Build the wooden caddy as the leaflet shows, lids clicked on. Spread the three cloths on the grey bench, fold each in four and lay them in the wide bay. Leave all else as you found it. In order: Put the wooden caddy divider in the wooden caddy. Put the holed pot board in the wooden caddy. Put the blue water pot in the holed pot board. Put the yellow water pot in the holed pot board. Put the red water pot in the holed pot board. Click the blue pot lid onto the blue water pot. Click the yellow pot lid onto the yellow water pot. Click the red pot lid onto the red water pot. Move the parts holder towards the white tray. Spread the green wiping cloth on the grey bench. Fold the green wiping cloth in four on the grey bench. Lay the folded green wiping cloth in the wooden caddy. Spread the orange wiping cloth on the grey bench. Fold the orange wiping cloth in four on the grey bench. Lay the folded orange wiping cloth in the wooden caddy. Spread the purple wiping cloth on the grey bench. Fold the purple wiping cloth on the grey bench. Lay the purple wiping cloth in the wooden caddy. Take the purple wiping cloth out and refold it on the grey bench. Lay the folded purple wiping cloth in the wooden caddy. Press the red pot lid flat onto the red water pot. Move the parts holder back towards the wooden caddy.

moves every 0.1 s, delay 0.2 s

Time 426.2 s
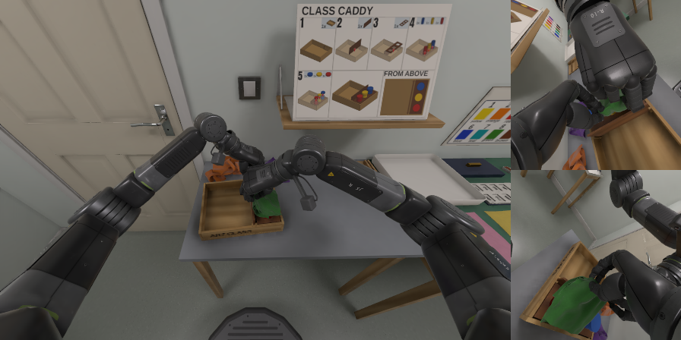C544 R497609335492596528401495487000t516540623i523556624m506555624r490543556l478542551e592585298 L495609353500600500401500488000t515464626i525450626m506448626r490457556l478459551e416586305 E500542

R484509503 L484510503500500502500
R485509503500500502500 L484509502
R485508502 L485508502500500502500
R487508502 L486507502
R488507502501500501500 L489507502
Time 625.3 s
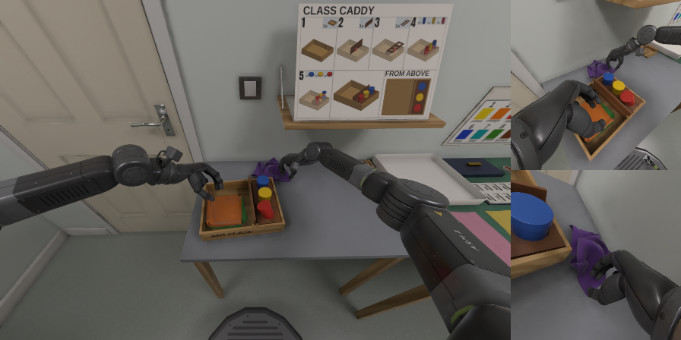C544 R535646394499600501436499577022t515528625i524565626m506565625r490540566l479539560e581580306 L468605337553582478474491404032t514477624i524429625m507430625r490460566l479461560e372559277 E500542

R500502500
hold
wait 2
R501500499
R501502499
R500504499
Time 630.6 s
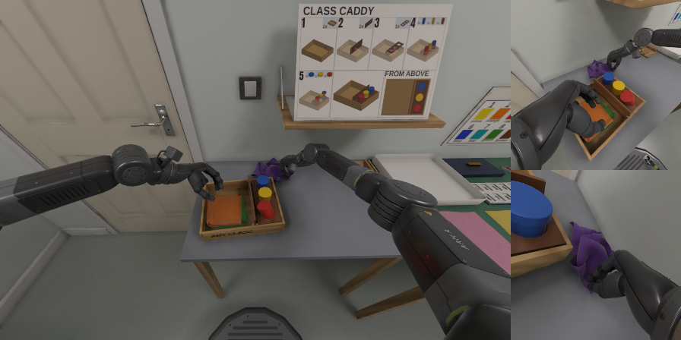C544 R534649395500600501436500577000t515538625i525549625m507551626r490540563l479539557e577582307 L468605337553582478474491404032t514477624i524429625m507430625r490460566l479461560e372560277 E500542

Rm498490496r500500497l500500498
Rl500500498
Rr500501498l500501498
Ri497493497
Rr499501498l500501499
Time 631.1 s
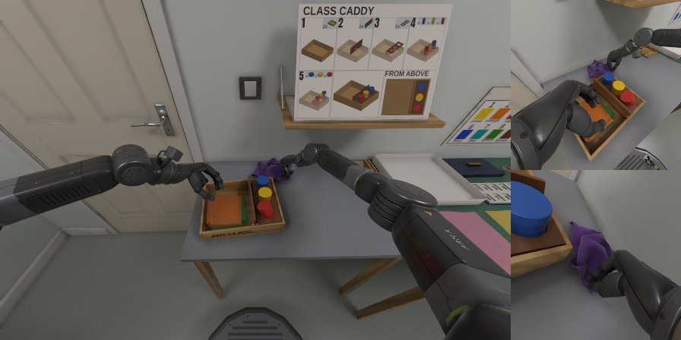C544 R534649395500600501436500577000t515538626i525549625m506550626r490540559l479539554e577582307 L468605337553582478474491404032t514477624i524429625m507430625r490460566l479461560e372560277 E500542

Rr499501499l500501499
hold
Rr500502499l500501499
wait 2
R502497498
R503494496
R504489494m500491495
R506486493
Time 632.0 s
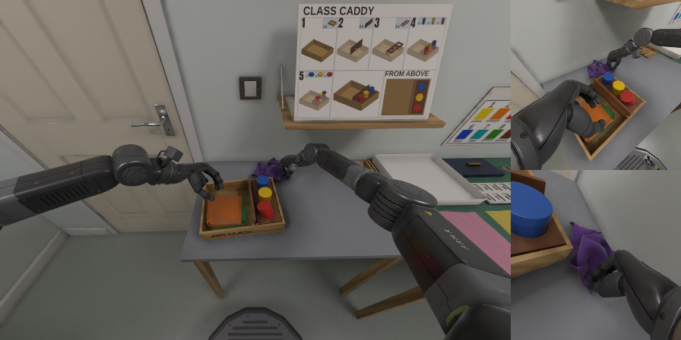C544 R534649395500600501436500577000t515538626i525549625m505549626r490543556l478542551e577582307 L468605337553582478474491404032t514477624i524429625m507430625r490460566l479461560e372560277 E500542

R507485491
R509488488
R510491485
R511492484
R510495486
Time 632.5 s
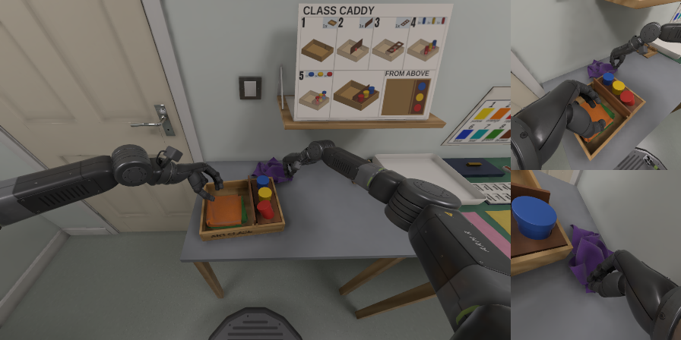C544 R537643391501600500436500577000t515539626i525549625m506549627r490543556l478542551e586579305 L468605337553582478474491404032t514477624i524429625m507430625r490460566l479461560e372559277 E500542

R508497489
R504499493
hold
hold
hold
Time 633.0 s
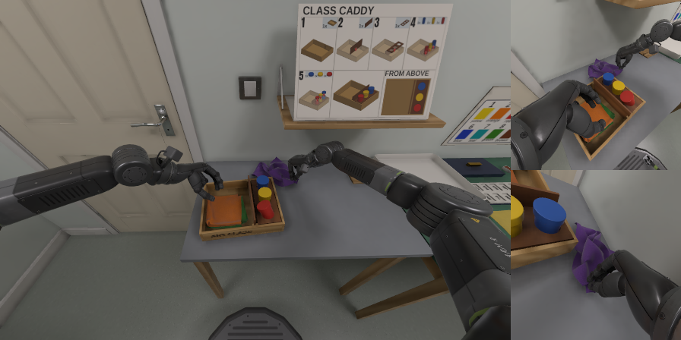C544 R541641386501600500436500577000t515539626i525549625m506549627r490543556l478542551e594578301 L468605337553582478474491404032t514477624i524429625m507430625r490460566l479461560e372559277 E500542

R505497495499499500500
R511495489
R517493483500498500500
R519491479500497501500
R517489478500497501500e524492484
R513488478500497501500
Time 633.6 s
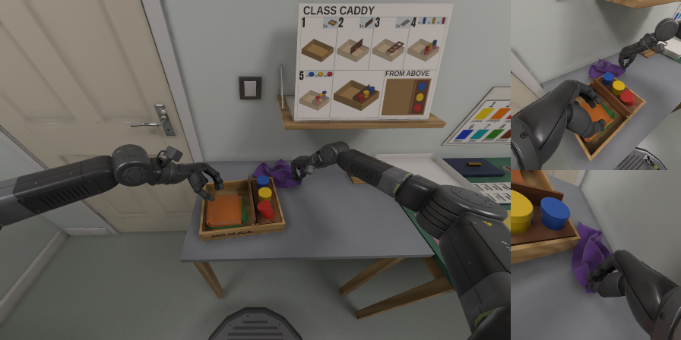C544 R545640381501600500435501576000t515539626i525549625m506549627r490543556l478542551e599577297 L468605337553582478474491404032t514477624i524429625m507430625r490460566l479461560e372559277 E500542

R508486479500496501500
R505485478500495501500
R504483478501495501500
R503481478501495501500
R502479478500495501500
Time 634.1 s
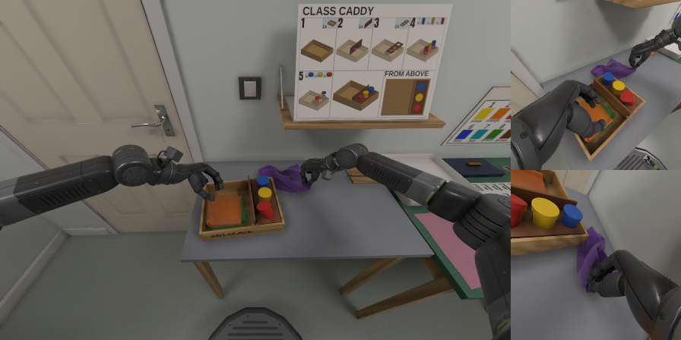C544 R551634371499600500430499571000t515539626i525549625m506549627r490543556l478542551e610574289 L468605337553582478474491404032t514477624i524429625m507430625r490460566l479461560e372560277 E500542

R501478478500495501500
R501481482500496501500
R500486487500497501500
R499492494
hold
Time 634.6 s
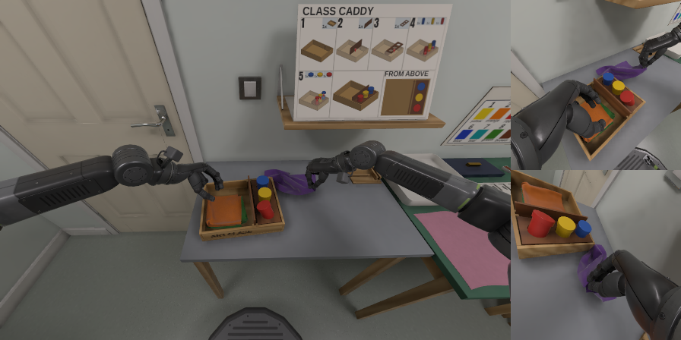C544 R552624360498600502424497565000t515539626i525549625m506549627r490543556l478542551e617570282 L468605337553582478474491404032t514477624i524429625m507430625r490460566l479461560e372560277 E500542

R500499499
R500499499
B500499500
B500493500
B500481500
B500467500
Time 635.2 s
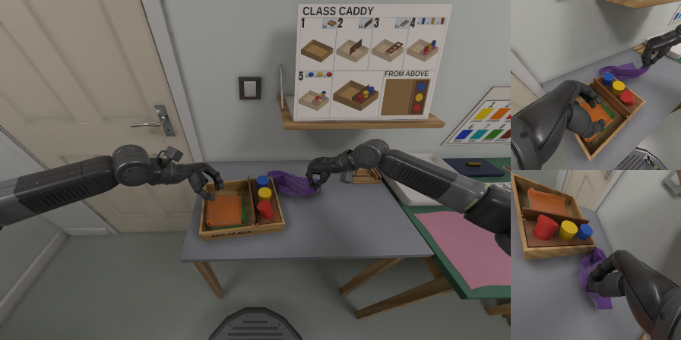C544 R551622359497600501423497564000t515539626i525549625m506549627r490543556l478542551e618569281 L468605337553582478474491404032t514477624i524429625m507430625r490460566l479461560e372560277 E500542

B500455500
B500446499
B500442499
B500441500
B500443500
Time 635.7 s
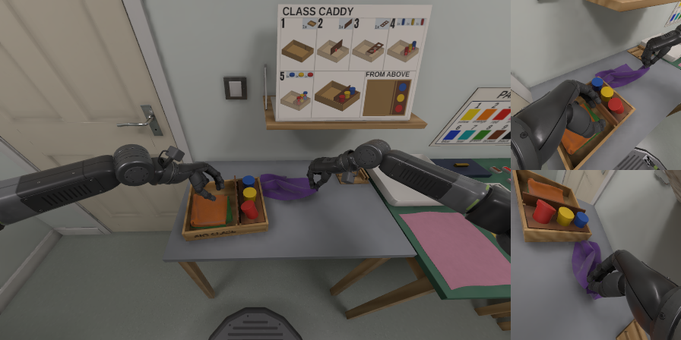C544 R552622359497600501423497564000t515539626i525549625m506549627r490543556l478542551e619569281 L469605337553582478474491404032t514477624i524429625m507430625r490460566l479461560e373560278 E500542

B500449500
B500458499
B500471500
B500484500
hold
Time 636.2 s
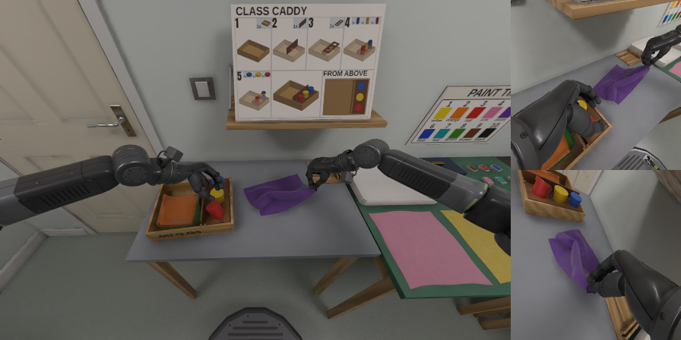C544 R551622359497600501423496564000t515539626i525549625m506549627r490543556l478542551e616569282 L467605337553582478474491404032t514477624i524429625m507430625r490460566l479461560e370560277 E500542

hold
hold
hold
L504498499500500500500
hold
